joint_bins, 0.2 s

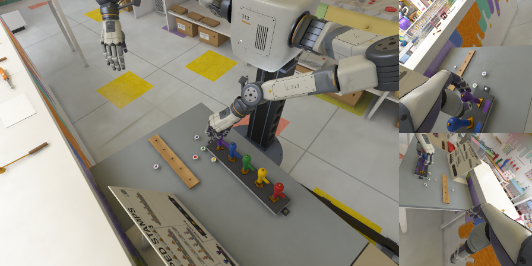R joints -39 117 42 97 129 -55 -32, 540 -319 1113, 0 0 -100, 65 76 0, 96, tips 15 -12 123, 21 106 124, 4 106 125, -13 107 122, -28 104 102. L joints 122 47 -137 126 63 -31 52, 471 135 960, 0 0 -100, -76 65 0, 18, tips 15 -29 124, 24 -62 125, 5 -64 125, -10 -42 56, -22 -42 51. Torso joints 696. Base. Camera 885 500 1638, -42 -48 -77, -71 70 -5

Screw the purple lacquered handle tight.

128 128 128 128 128 128 128 255 128 128 128 128 128 128 128 128 128 128 128 128 128 128 128 142 118 107 118 185 159 51 10 128 128 128 128 128 128 128 128 128 128 128 128 128 128 128 128 128 128 128
